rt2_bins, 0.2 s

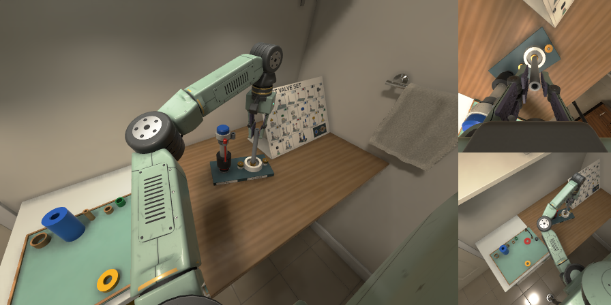R 632 -411 986, 0 0 -100, -83 -56 0, 23. Base. Camera 228 -45 1342, 65 -40 -64, -52 -85 0

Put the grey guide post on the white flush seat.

0 128 128 128 128 127 208 198 128 128 128
